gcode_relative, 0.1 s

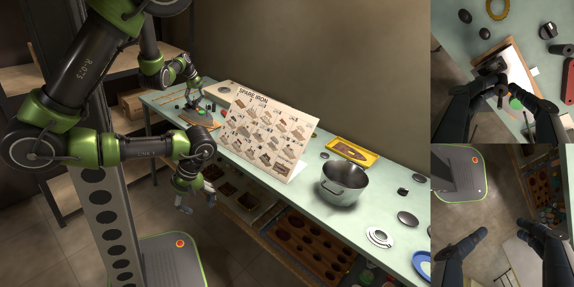R 161 -217 152, 31 1 -95, 95 4 31, 49, tips 0 -34 146, 12 32 147, -12 32 147. L 344 553 102, -4 0 -100, 98 -20 -4, 17, tips 0 18 145, 12 -16 146, -12 -16 147. Base. Camera 13 -731 775, 28 76 -59, 95 -31 4

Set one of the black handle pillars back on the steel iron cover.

T1 G91 G1 X0.0 Y0.0 Z0.0 A0.0 B0.0 C0.0 S49.5
T2 G91 G1 X-0.3 Y-0.9 Z6.2 A0.0 B0.0 C0.0 S21.0
T2 M100 (thumb) 0.0 1.5 0.3
T2 M100 (index) 0.0 -1.5 0.3
T2 M100 (middle) 0.0 -1.5 0.3
